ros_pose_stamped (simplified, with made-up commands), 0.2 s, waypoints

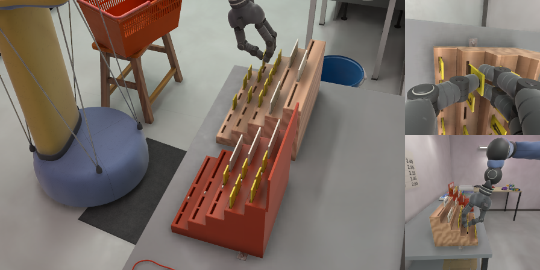R 837 -310 123, 37 -7 -93, 91 -16 38, 0, tips 0 -1 172, 15 18 180, -15 19 180. Base. Camera 938 -1644 1054, -16 71 -69, 98 18 -4
pose: {position: {x: 0.8368, y: -0.3097, z: 0.1227}, orientation: {x: 0.752, y: 0.630, z: 0.124, w: 0.147}}
gripper: {position: 0.0000}
thumb: {thumb_x: 0.0000, thumb_y: -0.0014, thumb_z: 0.1723}
index: {index_x: 0.0152, index_y: 0.0176, index_z: 0.1798}
middle: {middle_x: -0.0152, middle_y: 0.0190, middle_z: 0.1802}
base: {forward: 0.0000, left: 0.0000, turn_left: 0.000}

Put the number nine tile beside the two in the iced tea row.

pose: {position: {x: 0.8265, y: -0.3233, z: 0.1489}, orientation: {x: 0.753, y: 0.630, z: 0.123, w: 0.147}}
thumb: {thumb_x: 0.0000, thumb_y: 0.0065, thumb_z: 0.1684}
index: {index_x: 0.0152, index_y: 0.0059, index_z: 0.1758}
middle: {middle_x: -0.0152, middle_y: 0.0113, middle_z: 0.1776}
base: {forward: 0.0001, left: 0.0000, turn_left: 0.000}
